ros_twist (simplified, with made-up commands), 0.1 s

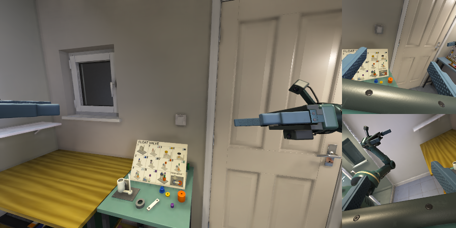R 437 -73 530, -19 98 -7, 95 17 -28, 110. L 285 354 565, 92 -39 -7, -39 -92 -1, 110. Base. Head 17 9. Camera 118 26 591, 95 29 -16, 29 -96 0

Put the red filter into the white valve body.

right_twist: {linear: {x: 0.000, y: 0.000, z: 0.000}, angular: {x: 0.00, y: 0.00, z: 0.00}}
right_gripper: {position: 0.110}
left_twist: {linear: {x: 0.000, y: 0.000, z: 0.000}, angular: {x: 0.00, y: 0.00, z: 0.00}}
left_gripper: {position: 0.110}
cmd_vel: {linear: {x: 0.165, y: 0.153}, angular: {z: 0.25}}
head: {pan: 0.00, tilt: 0.00}
